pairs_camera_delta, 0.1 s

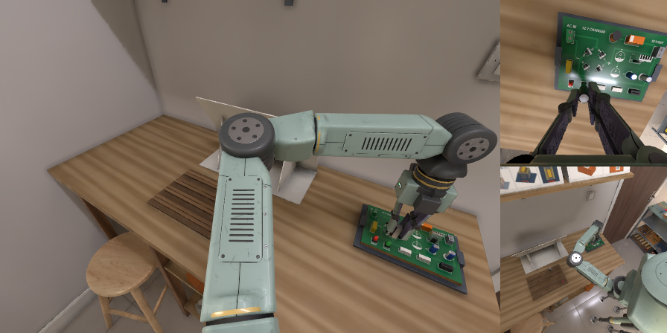R 358 145 526, 0 79 61, 93 22 -28, 16. Base. Camera 539, 0 -78 -62

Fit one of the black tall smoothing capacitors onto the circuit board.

position x=+51 y=+8 z=+4 rotation rx=+0.5 ry=+5.0 rz=+3.3 grip=-15 | base forward=+0 left=+0 turn_left=+0.0
